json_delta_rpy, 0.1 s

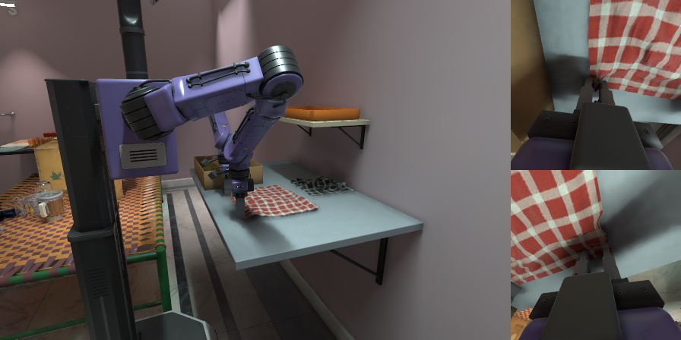R 322 -93 814, 0 0 -100, -30 -95 0, 27. L 340 126 814, 0 0 -100, -10 -100 0, 16. Base. Camera 57 -903 1191, 36 90 -26, 93 -37 -1

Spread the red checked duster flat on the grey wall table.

{"right": {"position": {"x": 0.4, "y": 1.3, "z": 0.0}, "grip": 0.18}, "left": {"position": {"x": -0.2, "y": -1.5, "z": 0.0}, "grip": 0.12}}
